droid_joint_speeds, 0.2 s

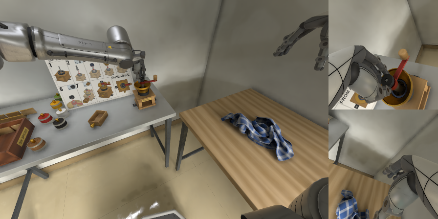R joints 84 120 -59 101 -69 76 -173, 443 -496 353, -1 0 -100, 100 0 -1, 104, tips 9 -10 133, 25 112 135, 7 113 135, -11 113 131. L joints 107 41 -99 92 79 -49 61, 752 4 171, 0 1 -100, -93 37 0, 17, tips 16 -33 134, 27 -70 135, 7 -62 133, -11 -46 60. Torso joints 586. Base. Camera 137 -15 491, 72 -13 -68, -18 -98 0

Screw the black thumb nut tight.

[0.00, 0.00, 0.00, 0.00, 0.00, 0.00, 0.00, 0.00, 0.000, 0.000, 0.000, 0.000, 0.000, 0.000, 0.000, 0.000, 0.000, 0.000, 0.000, 0.000, 0.00, 0.00, 0.00, 0.00, 0.00, 0.00, 0.01, 0.97, -0.012, 0.099, 0.052, 0.010, -0.053, 0.025, 0.002, -0.028, 0.013, 0.000, 0.000, 0.000, 0.000, 0.000, 0.000, 0.00]
